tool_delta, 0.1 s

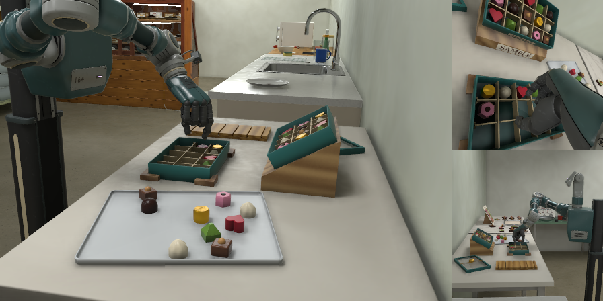R -66 274 1070, 0 100 0, 75 0 -66, 26, tips 15 18 125, 15 75 125, 7 44 73, -10 40 65, -21 39 59. Base. Camera 352, 1 29 96, 100 -3 0

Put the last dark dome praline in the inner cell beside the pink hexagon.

R449528495500500503501t500501500i500500500m500500501r500500501l500500500
